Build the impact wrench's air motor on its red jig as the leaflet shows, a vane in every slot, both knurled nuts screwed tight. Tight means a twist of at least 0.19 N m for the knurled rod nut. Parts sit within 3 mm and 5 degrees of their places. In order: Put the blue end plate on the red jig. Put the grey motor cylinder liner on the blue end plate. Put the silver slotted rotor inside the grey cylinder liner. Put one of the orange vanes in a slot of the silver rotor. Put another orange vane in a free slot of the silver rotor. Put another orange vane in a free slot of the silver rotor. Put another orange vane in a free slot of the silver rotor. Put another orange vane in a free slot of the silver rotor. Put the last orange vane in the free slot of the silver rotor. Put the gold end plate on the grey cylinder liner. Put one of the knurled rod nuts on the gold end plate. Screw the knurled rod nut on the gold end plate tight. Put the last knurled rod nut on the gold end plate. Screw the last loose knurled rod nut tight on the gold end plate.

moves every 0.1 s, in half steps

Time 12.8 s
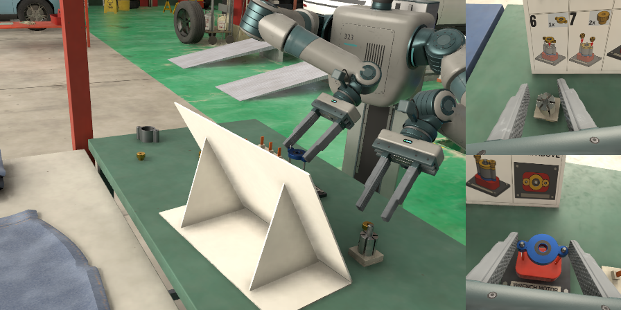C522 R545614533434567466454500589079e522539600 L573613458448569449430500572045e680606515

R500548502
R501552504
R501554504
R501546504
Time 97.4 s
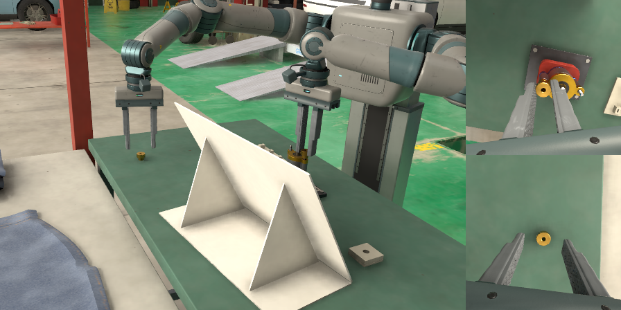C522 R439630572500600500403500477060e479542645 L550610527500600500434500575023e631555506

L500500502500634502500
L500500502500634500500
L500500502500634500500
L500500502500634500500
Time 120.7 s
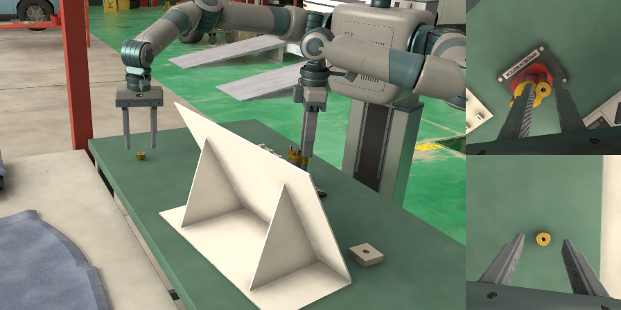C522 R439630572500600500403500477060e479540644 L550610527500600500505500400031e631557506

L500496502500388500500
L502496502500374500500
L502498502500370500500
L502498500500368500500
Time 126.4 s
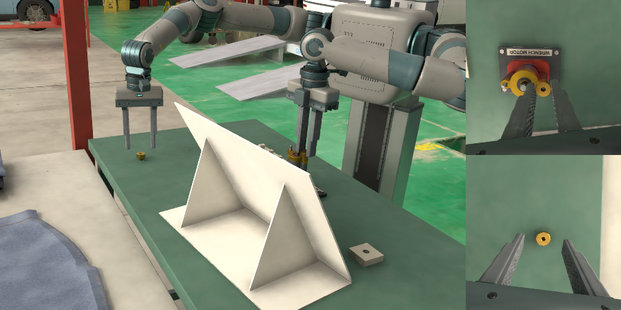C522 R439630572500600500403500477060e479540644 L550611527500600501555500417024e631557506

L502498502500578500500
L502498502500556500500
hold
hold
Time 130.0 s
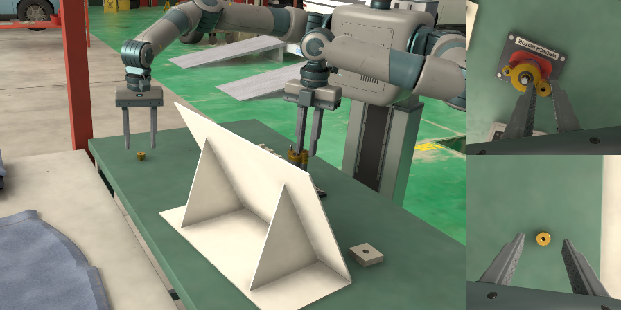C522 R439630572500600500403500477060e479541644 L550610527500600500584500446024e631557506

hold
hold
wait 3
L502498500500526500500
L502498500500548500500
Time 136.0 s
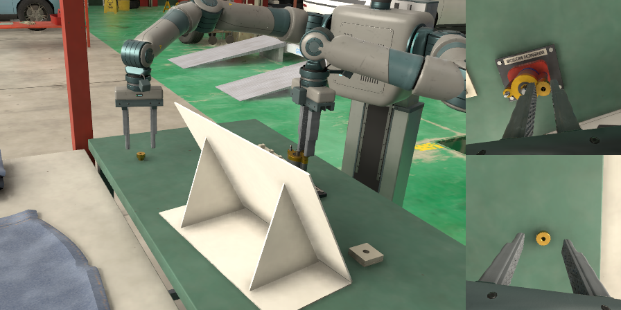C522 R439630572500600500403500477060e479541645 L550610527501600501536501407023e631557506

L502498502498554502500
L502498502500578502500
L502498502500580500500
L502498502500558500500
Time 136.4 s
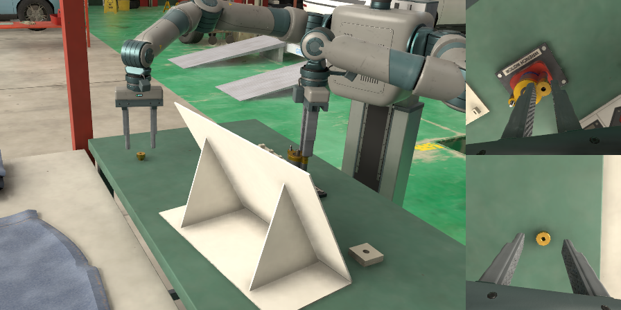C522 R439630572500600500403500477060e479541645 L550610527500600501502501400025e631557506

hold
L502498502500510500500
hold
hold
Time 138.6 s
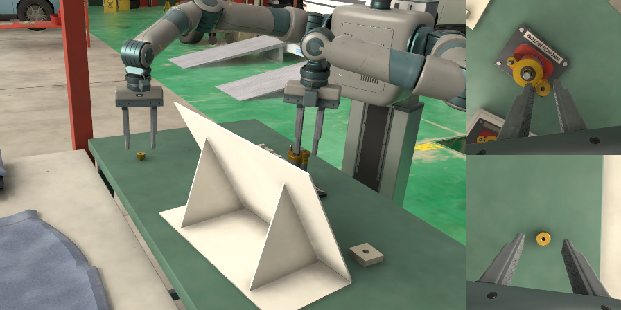C522 R439630572500600500403500477060e479541644 L550610527500600500596500471031e631557506

L502498502500540500500
L502498502500564500500
L502498502500578500500
L502498502500568500500
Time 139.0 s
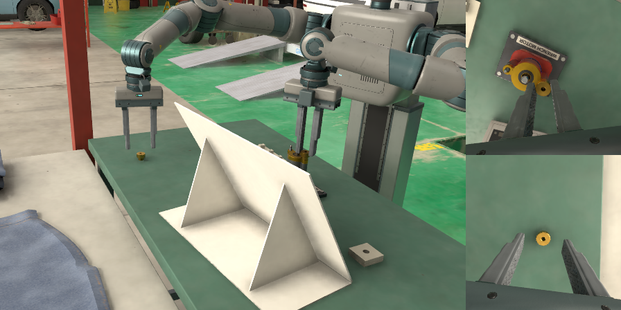C522 R439630572500600500403500477060e479541645 L550610527500600501583500445024e631557506

L502498502500544500500
hold
hold
hold
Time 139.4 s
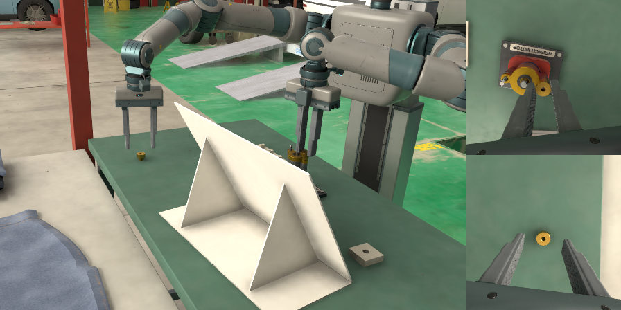C522 R439630572500600500403500477060e479541644 L550610527500600501571500430024e631557506

hold
L502498500500542500500
L502498500500578500500
L502498502500576500500
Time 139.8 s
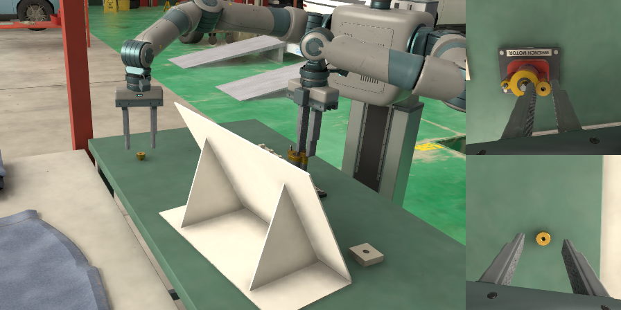C522 R439630572500600500403500477060e479541644 L550610527501600501551500414024e631557506

hold
hold
hold
hold
L502498500500526502500
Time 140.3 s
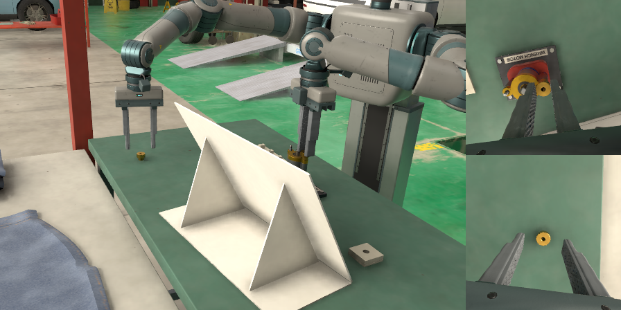C522 R439630572500600500403500477060e479541644 L550610527501600501541500409023e631557506

L502498500500554502500
L502498500500576502500
L502498502498580500500
L502498502498558500500
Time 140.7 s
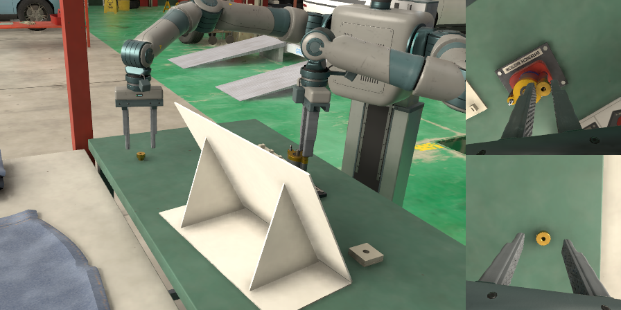C522 R439630572500600500403500477060e479541645 L550610527500600501507501400025e632558506

hold
L502498502500510500500
hold
hold
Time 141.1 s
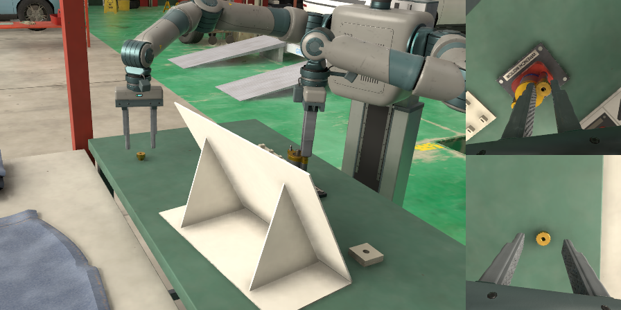C522 R439630572500600500403500477060e479541644 L550610527500600500494500400024e631558506

L502496502500480500515
L502496502500456500507
L502496500500426500500
L502496502500408500500e498494500
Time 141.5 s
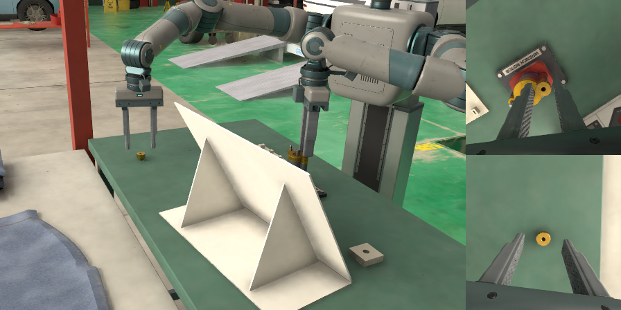C522 R439630572500600500403500477060e479541644 L550610527500600500514500401031e631557506

L502498502500396500500
L502498502500392500500
L502500502500390500500
L500500500500392500500
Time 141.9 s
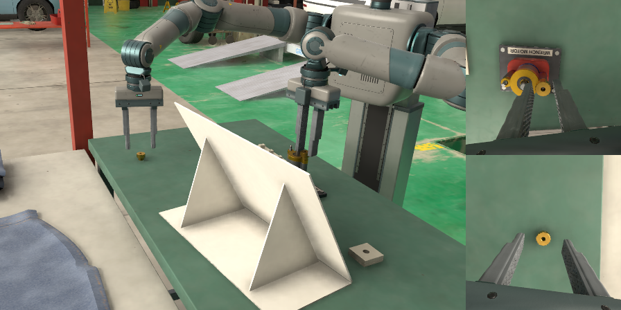C522 R439630572500600500403500477060e479541644 L550610527500600500569500428031e632557506

L500500502500404500500
L500500502500422500500
L502498502500450500500
L502498502
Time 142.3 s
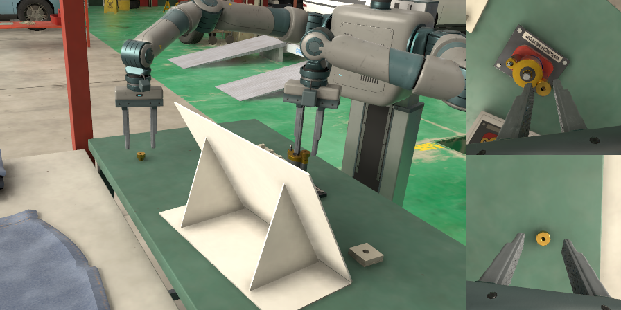C522 R439630572500600500403500477060e479541644 L550610527500600500595500469031e631557506

hold
hold
hold
L502498502500528500479
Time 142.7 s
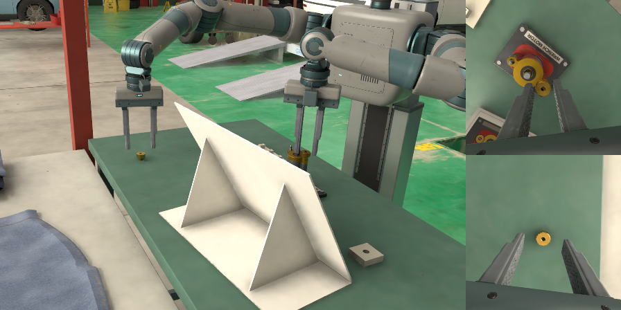C522 R439630572500600500403500477060e479541644 L550610527500600500596500472029e631557506

L502498502500554500500
L502498502500576500500
L502498502500578500500
L502498502500556500500
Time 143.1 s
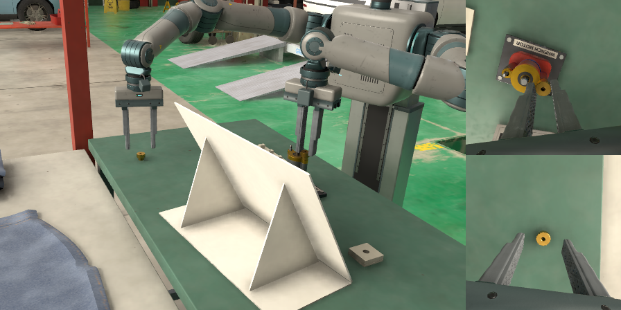C522 R439630572500600500403500477060e479541644 L550610527500600500577500437024e631557506

L502498502500532500500
hold
hold
hold
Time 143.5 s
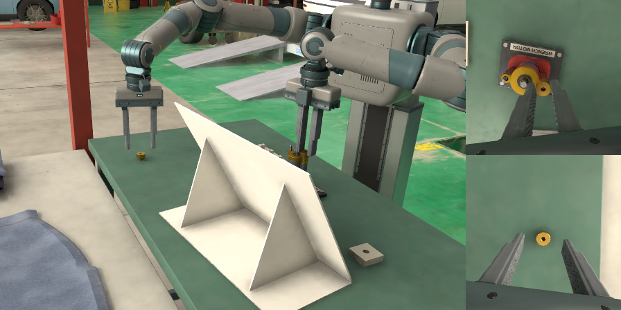C522 R439630572500600500403500477060e479541644 L550610527500600500572500431024e631557506

L502498500500546500500
L502498500500584500500
L502498502500584500500
hold
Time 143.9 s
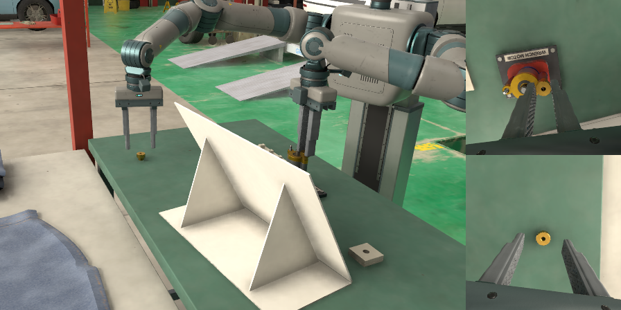C522 R439630572500600500403500477060e479541645 L550610527500600500541500409023e631557506

hold
hold
hold
L502498500500526500500
L502498500500554500500
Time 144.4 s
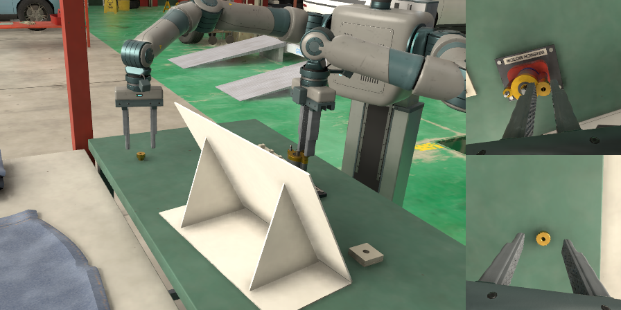C522 R439630572500600500403500477060e479541644 L550610527500600500535500407023e631557506

L502498500500576500500
L502498502500580500500
L502498500500558500500
hold
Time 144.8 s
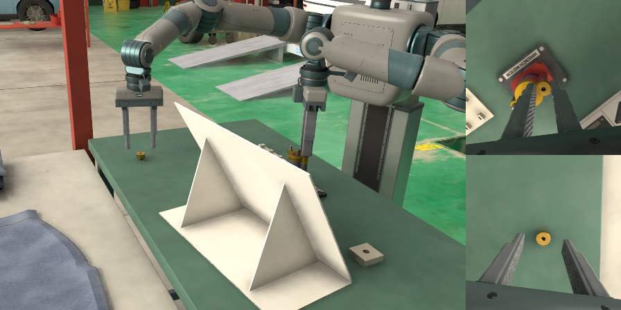C522 R439630572500600500403500477060e479541644 L550610527501600500495500400024e631557506

hold
hold
hold
L502498500500478500515
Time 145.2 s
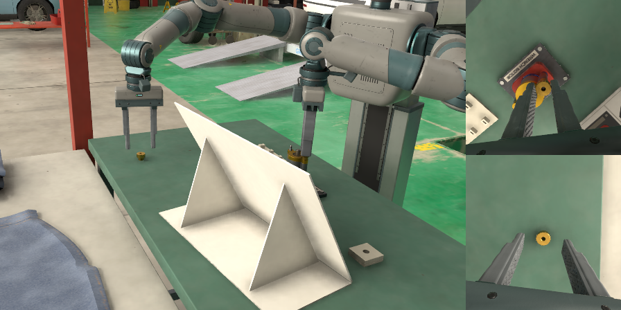C522 R439630572500600500403500477060e479541644 L550610527501600500491501400024e631557506

L502496502500454500507
L502496502500422500500e498494500
L502498502498404500500
L502498502498392500500
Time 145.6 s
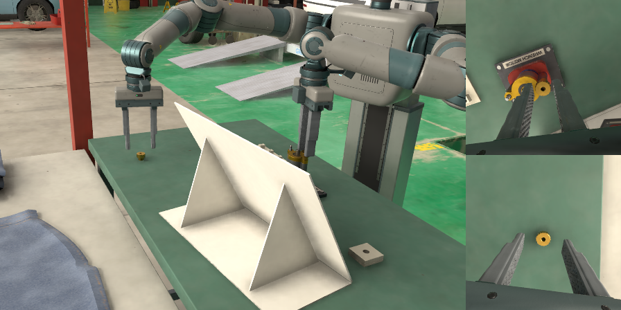C522 R439630572500600500403500477060e480541644 L550610527501600500534500406031e631557506

L502498502500388500500
L502498502500386500500
L502500502500388500500
L502500502500400500500
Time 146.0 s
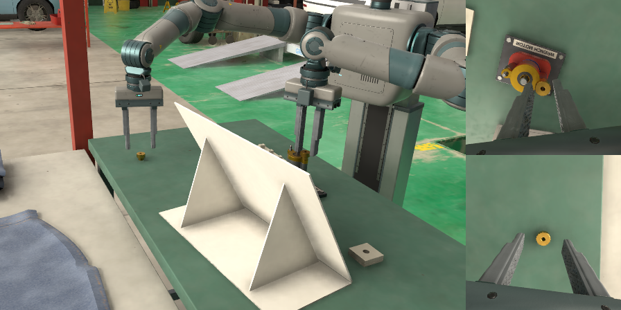C522 R439630572500600500403500477060e479541644 L550610527501600500585500447031e631557506

L500500502500418500500
L500500502500448500500
hold
hold
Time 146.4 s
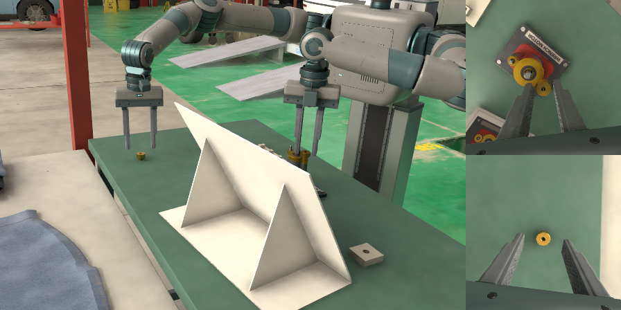C522 R439630572500600500403500477060e479541644 L550610527501600500597500474031e631557506

L502498502
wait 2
L502498502500542502479
L502498502500576502500
L502498500500574500500
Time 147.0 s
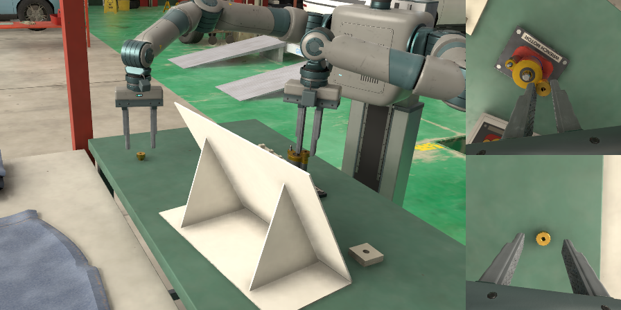C522 R439630572500600500403500477060e479541644 L550610527500600500590500457023e632557506

L502498500500542500500
hold
L502498502
hold
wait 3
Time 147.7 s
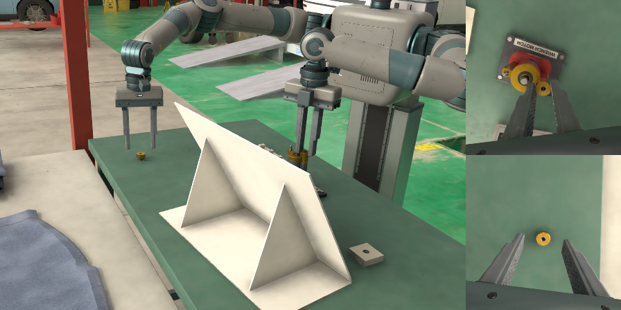C522 R439630572500600500403500477060e479541645 L550610527500600501581500442024e631557506

L502498502500526500500
L502498502500550500500
L502498502500568500500
L502498502500570500500
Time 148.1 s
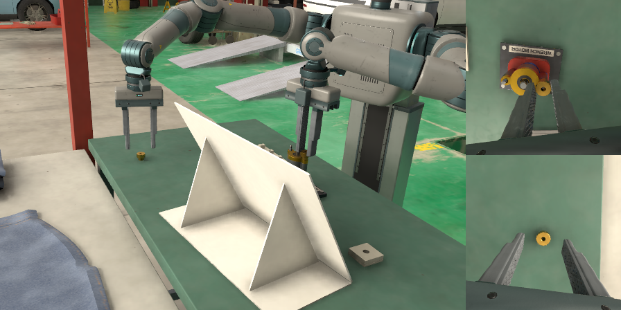C522 R439630572500600500403500477060e479541645 L550610527500600501563500422025e631557506

L502498502500550500500
hold
hold
hold
hold
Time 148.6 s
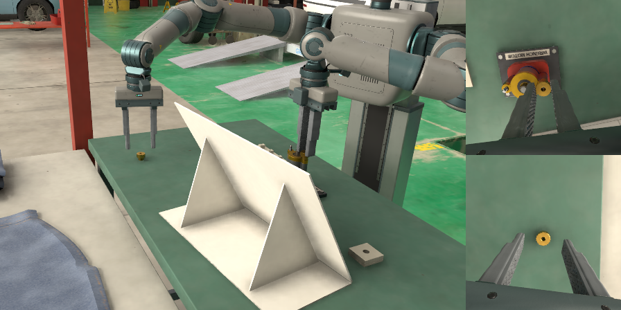C522 R439630572500600500403500477060e479541644 L550610527500600501549500413024e631557506

L502498502500528500500
L502498502500554500500
L502498502500576500500
L502498500500576500500
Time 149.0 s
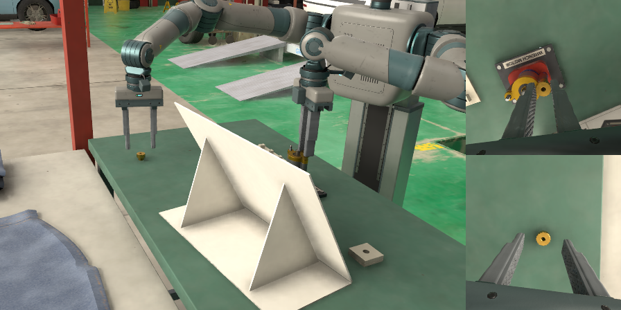C522 R439630572500600500403500477060e479541644 L550610527501600501522501402024e631557506

L502498500500558500500
hold
hold
hold
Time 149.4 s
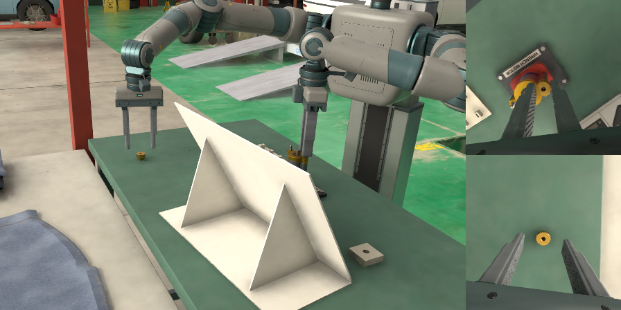C522 R439630572500600500403500477060e479541645 L550610527501600501503501400024e631558506

hold
L502498502498480502515
L502496502498456500507e498492500
L502496502500426500500
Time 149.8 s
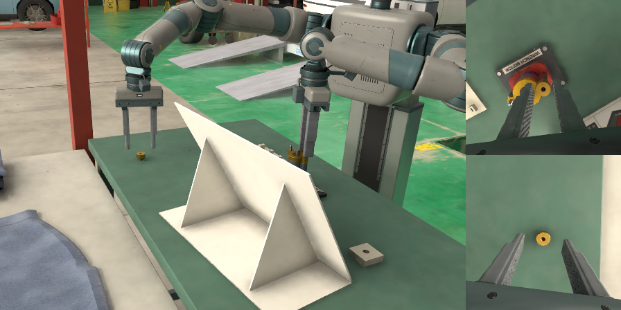C522 R439630572500600500403500477060e479541644 L550610527500600500513500401031e631557506

L502496502500406500500
L502498502500394500500
L502498502500390500500
L500498502500388500500
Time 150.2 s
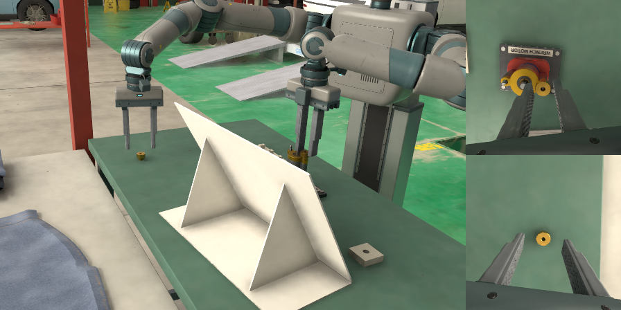C522 R439630572500600500403500477060e479541644 L550610527500600501571500430031e631556506

L500500502500390500500
L502500502500402500500
L502500502500422500500
L502498502500450500500
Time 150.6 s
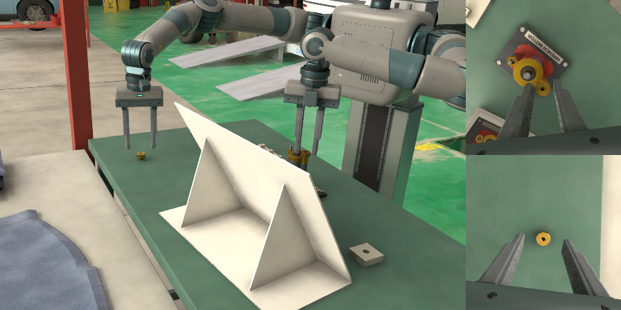C522 R439630572500600500403500477060e479541644 L550610527500600501597500477031e631557506

hold
hold
hold
hold
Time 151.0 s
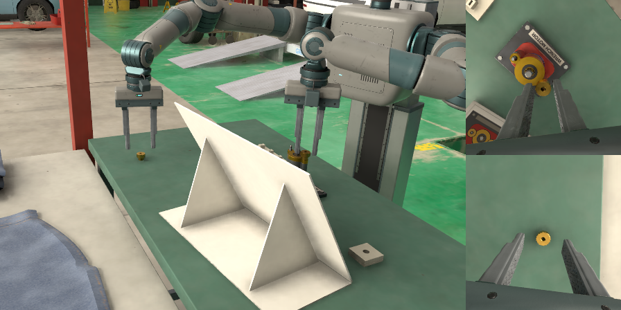C522 R439630572500600500403500477060e479541644 L550610527500600501599500483031e631557506

L502498500500538500479
L502498500500570500500
L502500502500568500500
L502500502500540500500
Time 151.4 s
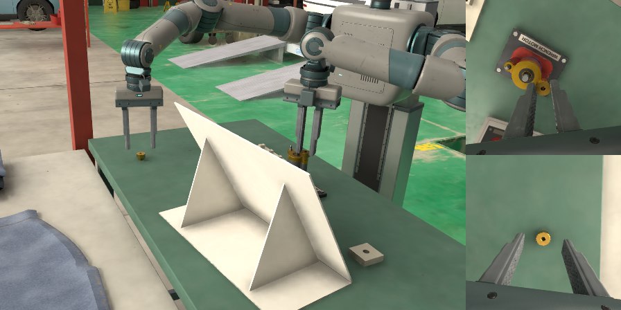C522 R439630572500600500403500477060e479541644 L550610527500600501589500454023e631557506

hold
hold
hold
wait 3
L502500502500534500500
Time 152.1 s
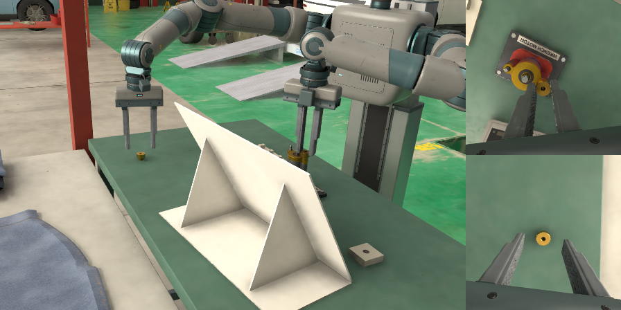C522 R439630572500600500403500477060e479541644 L550610527500600501587500452023e631557506

L502500502500562500500
L502498502500562500500
hold
hold
